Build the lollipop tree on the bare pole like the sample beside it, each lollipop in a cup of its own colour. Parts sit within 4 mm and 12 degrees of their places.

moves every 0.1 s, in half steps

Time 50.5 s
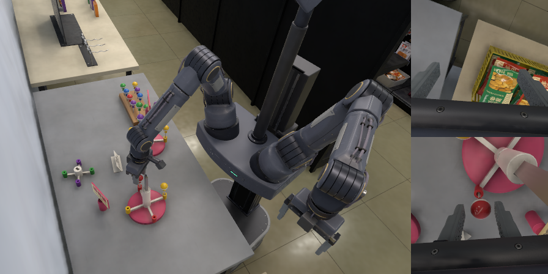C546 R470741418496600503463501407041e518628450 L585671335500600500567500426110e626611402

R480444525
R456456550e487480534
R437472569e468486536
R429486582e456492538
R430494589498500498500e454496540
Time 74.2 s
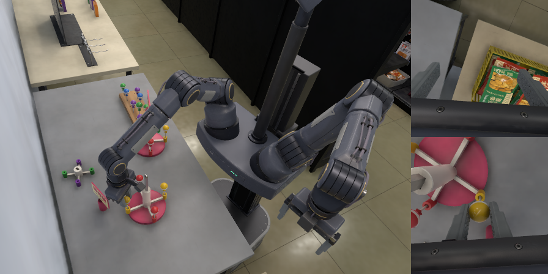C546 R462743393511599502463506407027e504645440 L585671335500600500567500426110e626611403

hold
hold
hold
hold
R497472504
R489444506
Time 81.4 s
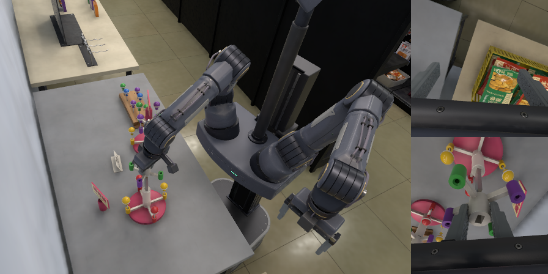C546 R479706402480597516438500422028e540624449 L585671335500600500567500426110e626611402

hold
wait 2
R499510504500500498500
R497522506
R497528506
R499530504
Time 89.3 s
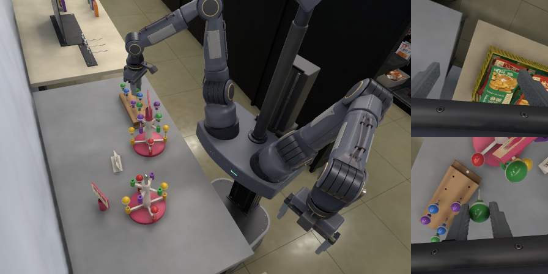C546 R455709507500600501462501407027e521611520 L585671336500600500567500426110e626611402

R472450403
R479458400
R485466397e487496439
R495474396500500502500e491498438
R504482393
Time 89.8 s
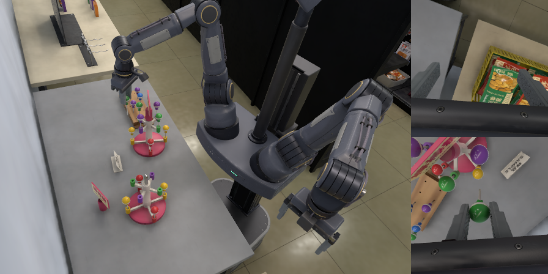C546 R449699477498600502462501407027e518610505 L585671335500600500567500426110e626611402

R512490395500500502500
R516496393
R520498392
R520498396500500502500
R522498392
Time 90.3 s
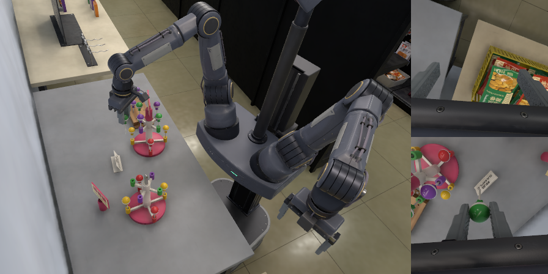C546 R453698449497600502462501407027e517611489 L585671336500600500567500426110e626611402

R522500392
R524502396
R526508395500500502500
R530514397
R533522402
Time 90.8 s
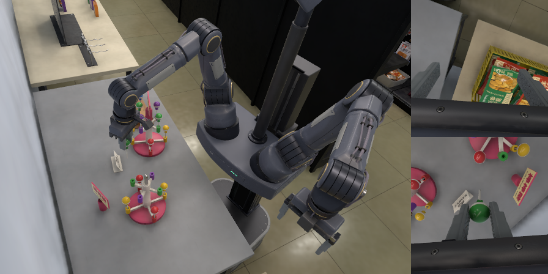C546 R460700420496600503462501407027e517616470 L585671335500600500567500426110e626611402

R536528408
R534530424e513528439
R528526448500500502500e513520455
R516516474e508512477
hold
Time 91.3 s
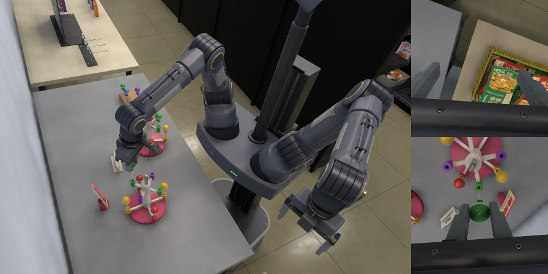C546 R467707405495600503462501407027e520621458 L585672335500600500567500426110e626611402

hold
hold
hold
hold
R503506505501500504500
R505514505503498509500
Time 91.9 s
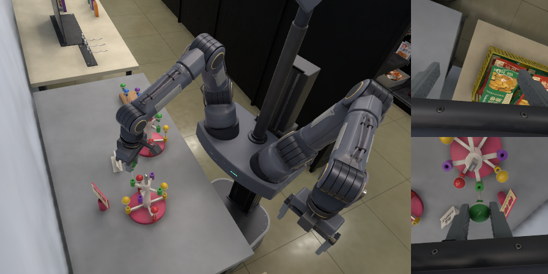C546 R466707406494600503462501407027e520621458 L585671335500600500567500426110e626611402

R506522503
R502528502
R499532504
R497530504
R500518502
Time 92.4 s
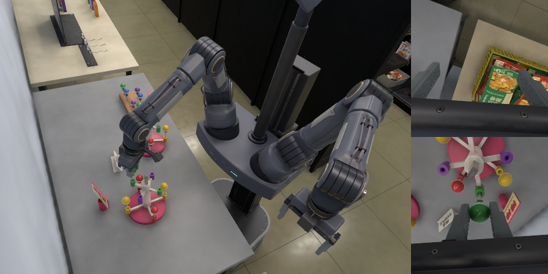C546 R467715406492600504463501407027e521623455 L585671335500600500567500426110e626611402

hold
hold
hold
R499500504500502500514
hold
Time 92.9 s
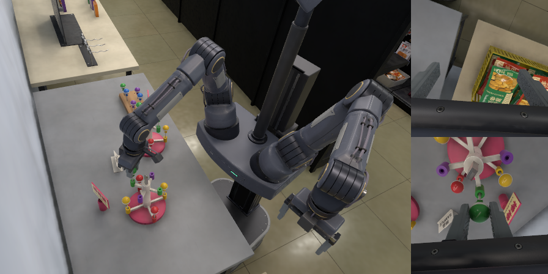C546 R467716406492600504462501407027e520623455 L585671335500600500567500426110e626611402

R502498502500500500500
R502498502
hold
hold
hold
hold
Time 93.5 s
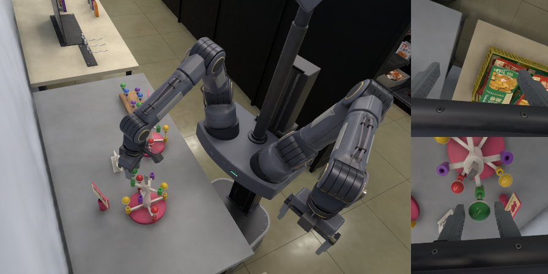C546 R467716406492600504463501407041e521623455 L585671335500600500567500426110e626611402

R502470502
R503440507
R496428530498494500500
R483442556498490500500
R471470585500486498500
